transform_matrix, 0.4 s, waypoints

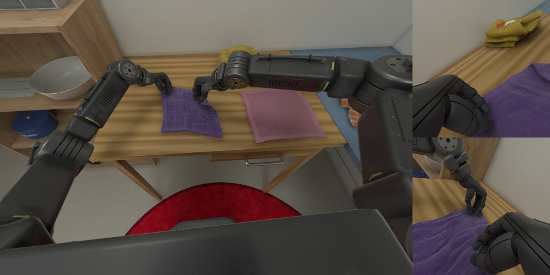R 541 -20 859, -7 30 -95, 90 43 7, 5, tips 13 31 104, 18 48 105, 3 48 106, -10 49 102, -23 51 92. L 667 99 797, -7 -35 -94, -89 45 -10, 5, tips 13 -31 104, 17 -48 105, 3 -49 106, -10 -49 102, -23 -51 92. Base. Head -6 57. Camera 122 -7 1265, 54 -5 -84, -10 -100 0
right matrix: -0.432 0.899 -0.067 0.541 0.852 0.431 0.296 -0.020 0.295 0.070 -0.953 0.859; gripper: 0.005; thumb: 0.013 0.031 0.104; index: 0.018 0.048 0.105; middle: 0.003 0.048 0.106; ring: -0.010 0.049 0.102; little: -0.023 0.051 0.092
left matrix: -0.457 -0.887 -0.070 0.667 -0.823 0.451 -0.346 0.099 0.338 -0.100 -0.936 0.797; gripper: 0.005; thumb: 0.013 -0.031 0.104; index: 0.017 -0.048 0.105; middle: 0.003 -0.049 0.106; ring: -0.010 -0.049 0.102; little: -0.023 -0.051 0.092
base: 0.000 0.000 0.000
head: -0.100 1.000

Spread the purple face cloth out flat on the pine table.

right matrix: -0.373 0.927 -0.037 0.579 0.884 0.368 0.288 0.010 0.280 0.074 -0.957 0.841; gripper: 0.006; thumb: 0.013 0.030 0.104; index: 0.018 0.049 0.105; ring: -0.010 0.050 0.102
left matrix: -0.451 -0.888 -0.090 0.666 -0.820 0.452 -0.350 0.099 0.351 -0.084 -0.932 0.793; thumb: 0.013 -0.030 0.104; middle: 0.003 -0.049 0.105; ring: -0.011 -0.054 0.105; little: -0.023 -0.052 0.092
head: -0.100 0.998
